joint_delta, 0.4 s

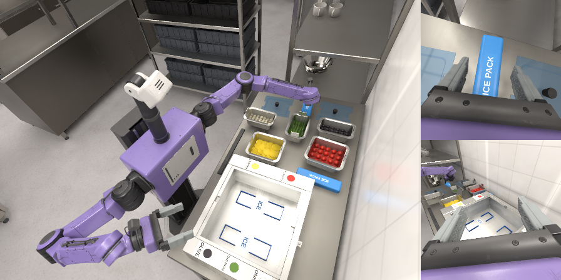R joints 103 112 109 140 -12 -49 143, 364 -213 381, 50 85 -16, 86 -48 19, 94. L joints 103 88 67 73 17 100 66, 383 789 75, -18 68 -71, 97 26 0, 78. Torso joints 666. Base. Camera 669 -314 1072, -47 44 -77, 79 59 -15

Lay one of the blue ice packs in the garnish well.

R500500500500501500500500 L468487474475544432559500 B500500500
